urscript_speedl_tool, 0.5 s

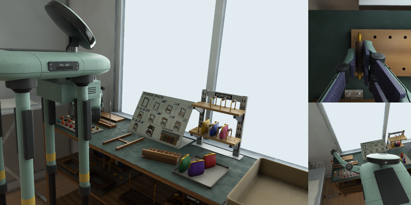R -414 494 1885, 21 94 27, 79 0 -61, 10. Base. Camera 1354, 1 23 97, 100 -6 0

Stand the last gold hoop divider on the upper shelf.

speedl(in_tool([0.033, 0.021, -0.167, 0.09, 0.00, -0.25]), a=5)
rq_move(255)
set_base([0.000, 0.000, 0.000])
